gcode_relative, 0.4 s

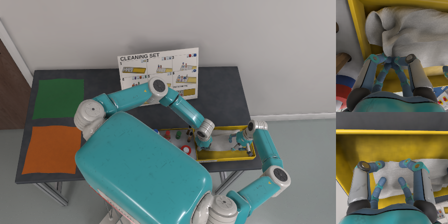R 506 -214 825, -12 15 -98, 7 99 14, 46, tips 0 -29 123, 29 0 123, 0 30 123, -29 0 123. L 397 -79 820, 8 -11 -99, 100 -1 9, 0, tips 0 6 118, 9 0 119, 0 -8 119, -5 0 118. Base. Camera -219 -175 2167, 43 23 -87, 59 -80 8

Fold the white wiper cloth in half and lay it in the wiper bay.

T1 G91 G1 X-4.2 Y-2.0 Z6.2 A0.0 B0.0 C0.0 S46.3
T1 M100 (ring) -1.4 0.0 0.4
T2 G91 G1 X0.0 Y0.0 Z0.0 A0.0 B0.0 C0.0 S0.0
